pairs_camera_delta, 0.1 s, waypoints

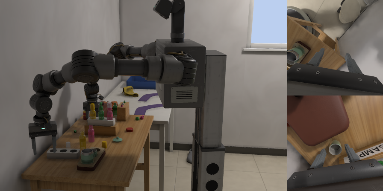R -319 159 2096, 1 97 26, 93 9 -36, 61. L -416 232 1399, 0 97 26, -95 8 -30, 68. Camera 733, 0 -97 -26

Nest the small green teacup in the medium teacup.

R: position x=+0 y=-1 z=+0 grip=-29 | L: position x=+0 y=+0 z=+0 rotation rx=-0.3 ry=+0.1 rz=-0.2
